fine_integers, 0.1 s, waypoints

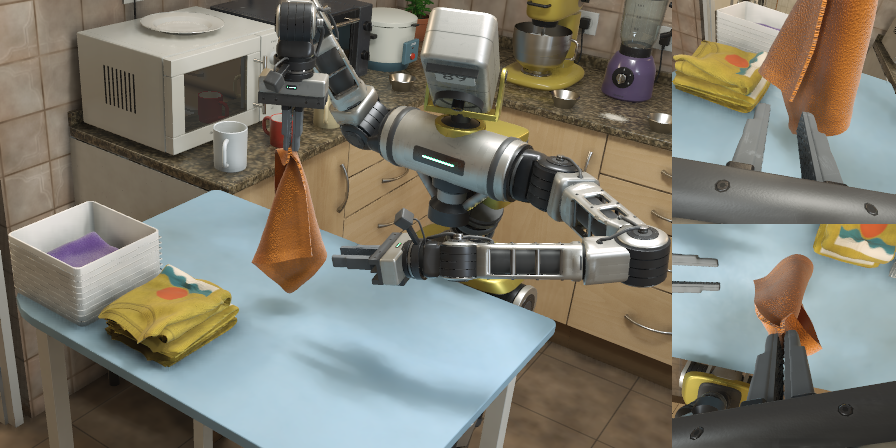R 448 -101 353, 0 0 -100, 51 -86 0, 4. L 442 21 174, 22 -94 -24, -97 -23 0, 26. Base. Camera 1507 774 906, -72 -52 -46, -61 79 6
44825,-10065,35290,-30259,-8351,-16,383,44196,2094,17434,15812,-12430,12292,2555,0,0,0

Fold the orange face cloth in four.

44909,-10109,35226,-31289,-2438,-22,365,44528,1339,17634,15966,-12307,12405,2555,-13,-14,5
